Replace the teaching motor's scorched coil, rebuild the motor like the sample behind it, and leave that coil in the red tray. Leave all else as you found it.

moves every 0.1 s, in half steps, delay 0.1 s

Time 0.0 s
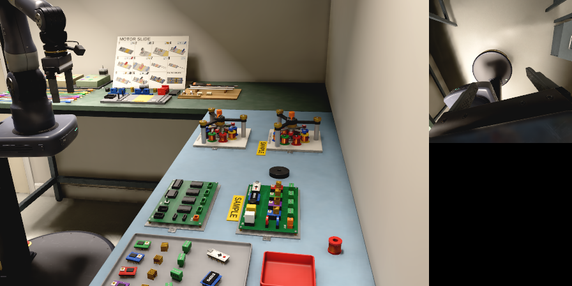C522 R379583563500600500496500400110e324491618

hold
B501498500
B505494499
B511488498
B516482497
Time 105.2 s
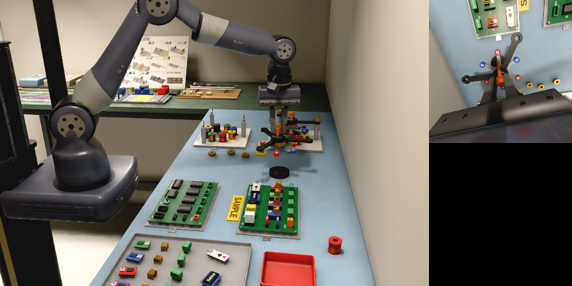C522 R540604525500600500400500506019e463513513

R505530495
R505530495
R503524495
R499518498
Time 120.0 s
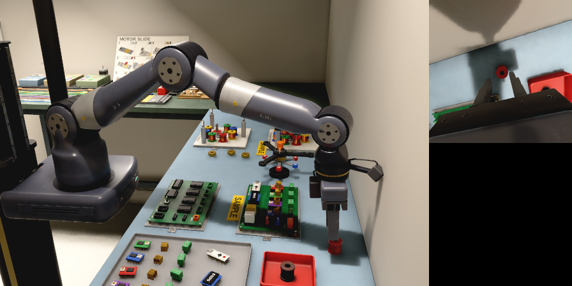C522 R557627432511599498481500402040e478542468

R509534494496500486500
R502534499
R498522501
hold
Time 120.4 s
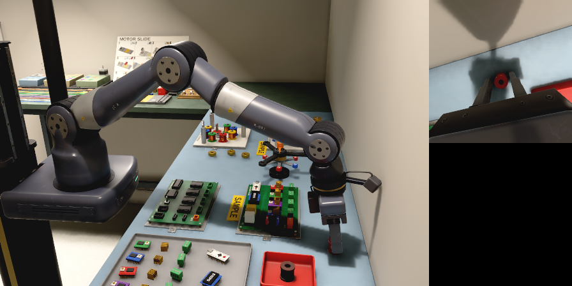C522 R558634431517599496481500402040e478543467

R498498501
R498498501500500500460
hold
hold
hold
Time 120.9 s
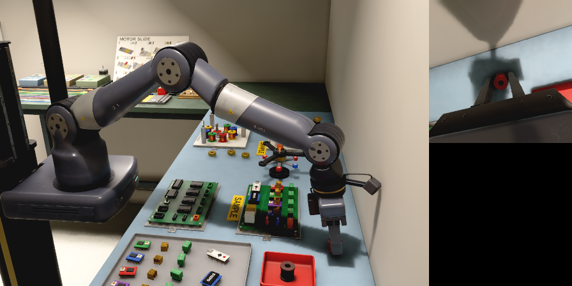C522 R558634431517599496481500402028e478543467

hold
hold
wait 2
R498492501
R498482501500498500500
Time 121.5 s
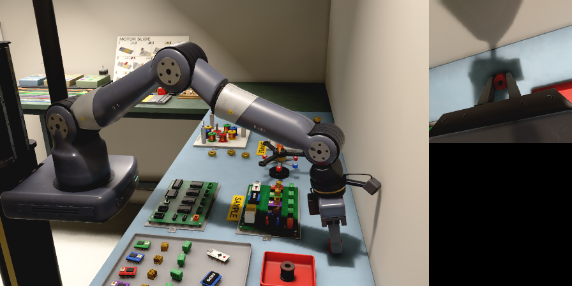C522 R558634431517599497481500402026e478543467

R499456504500488500500
R497432511500478500500
R488418534500464500500
R480418563500454500500
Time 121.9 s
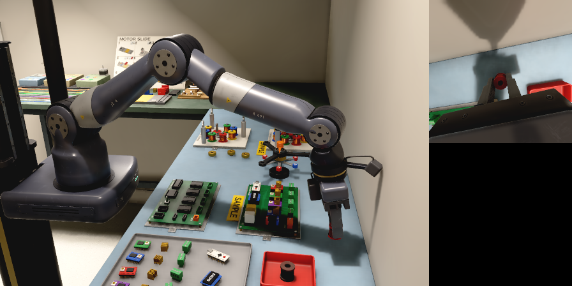C522 R557621435517599499498500400026e475536470

R472436588500450500500
R466464604501448502500
R464484613501448502500
R460492616502448499500
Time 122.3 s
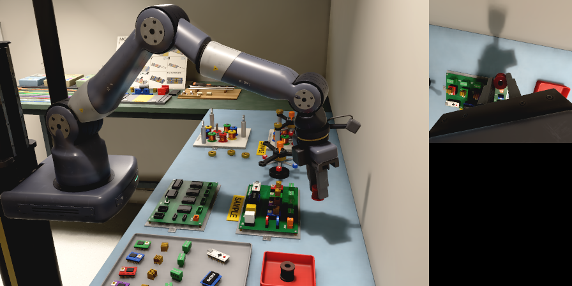C522 R550612457516599505536499407026e468521480

R460496616502450499500
R462496614500450500500
R461496612501450502500
R461496612501450502500
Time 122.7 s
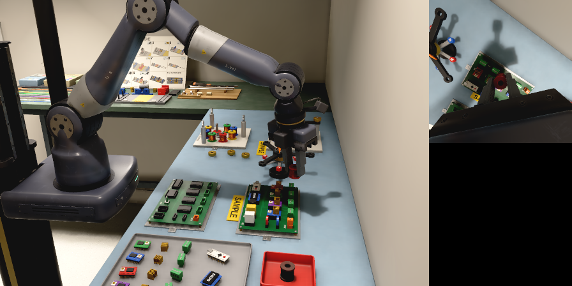C522 R542611482512599511569500428026e462513491

R462496614500450500500
R462494614502450499500
R460494614502448501500
R461496612501448502500
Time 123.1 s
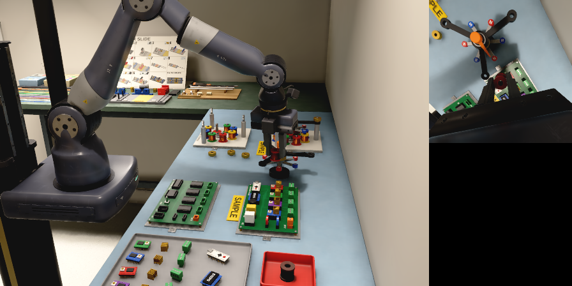C522 R533611507507599515591500459026e457508501

R461496612500450500500
R461496612502450499500
R461496610502450499500
R461496610500450500500
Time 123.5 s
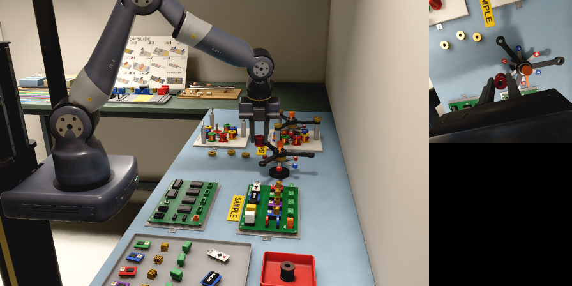C522 R525610532501599517600500498026e454506511

R459496612500450500500
R461496610501450502500
R462496607502450501500
R461496610502448499500
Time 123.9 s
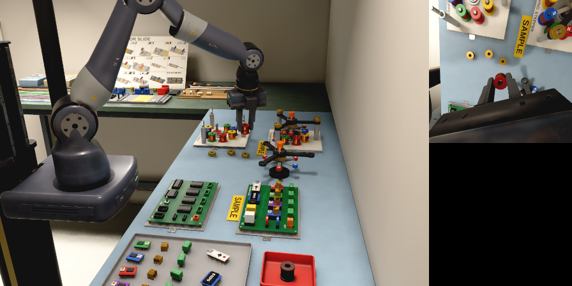C522 R516610557494599515593500536026e453507522

R461496610500450500500
R461496610500450500500
R463496609502450499500
R463494609502450499500
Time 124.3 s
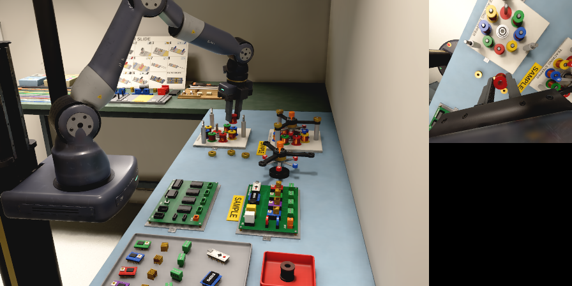C522 R508609582489599512572500569026e452511534

R462496607501450502500
R462500605501450502500
R463512603502450499500
R467524596502450499500
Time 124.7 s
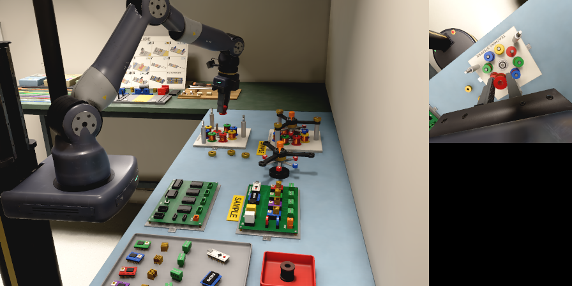C522 R500610606485599506540501592026e452519549

R476538566502460499500
R486546535502474499500
R495536512502486499500
R498522501
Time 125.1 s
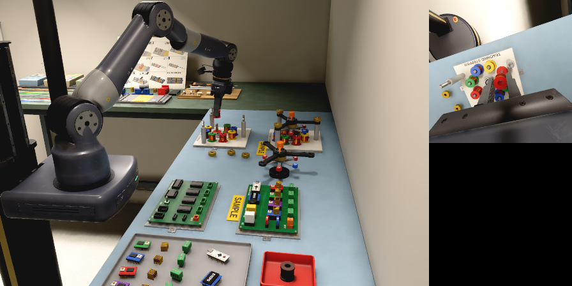C522 R496619616484599503519500598026e454526557

R499510498500500500500
hold
hold
hold
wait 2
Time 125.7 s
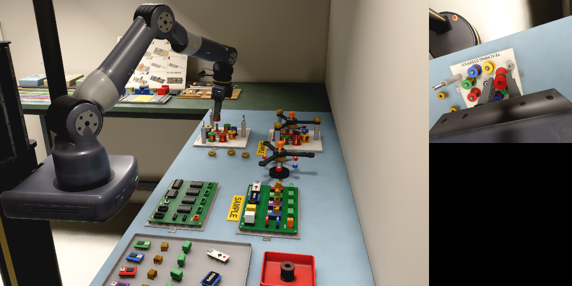C522 R496621616483599503519500598026e454527557

hold
R498498499
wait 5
R499498496
hold
R499498496
hold
hold
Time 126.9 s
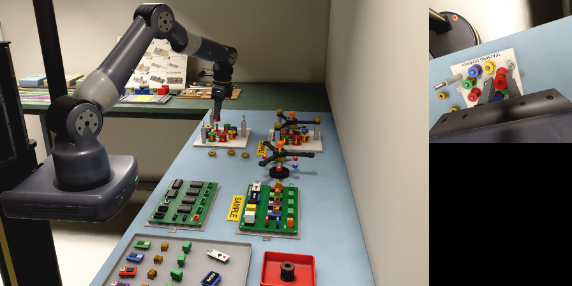C522 R496621615483599503519500598026e454527557

R498506499
R498514499
R498522499
R500526500
R500530500
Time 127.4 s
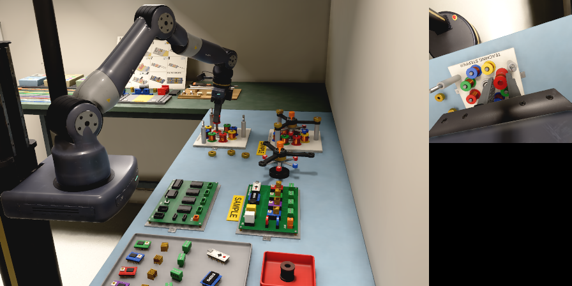C522 R496624616483599503519500598026e455529558

R499532496
R499524496
R499518496
R499510496
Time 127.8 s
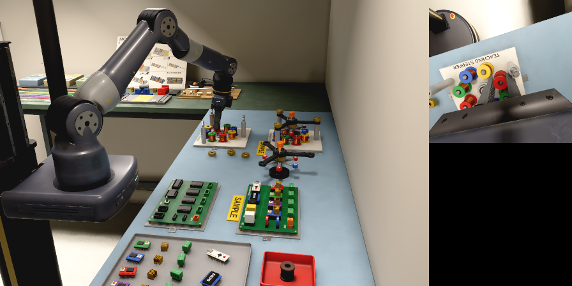C522 R496631616483599503519500598026e456531559

hold
hold
R499500496500500500510
R499500496500500500509
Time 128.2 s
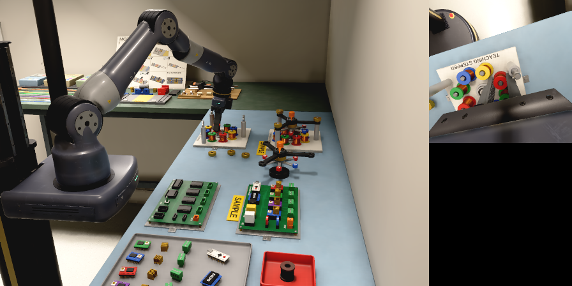C522 R496632616484599503519500598028e456531559

hold
hold
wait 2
R500480500
R501464496500504500497
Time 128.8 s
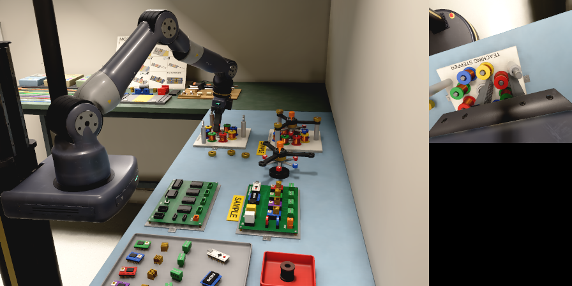C522 R496632615483599503519500598035e456531559

R509454479499524498500
R518454460499548498500
R530462440499576498500
R538472426499598498500
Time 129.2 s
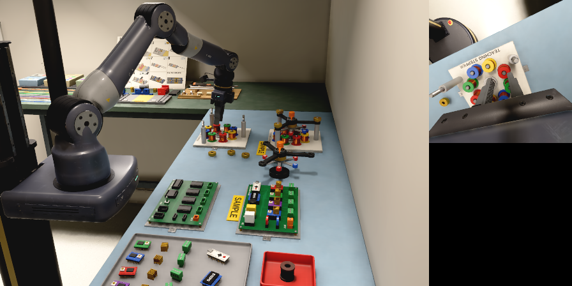C522 R499622610486599507544500590032e455522551

R541480421497606497500
R541484419495608497500
R541484419496608499500
R540484417496608499500
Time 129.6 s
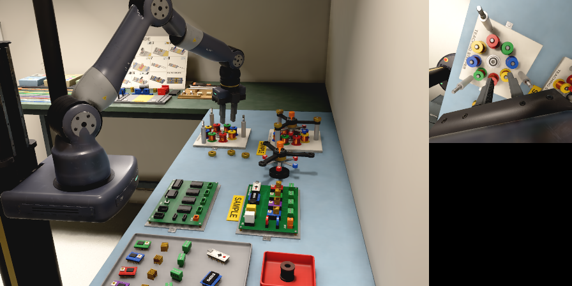C522 R509618592496599512595500530032e454515540

R540484417496608499500
R540484417496608501500
R540484415496610501500
R540484415496610501500
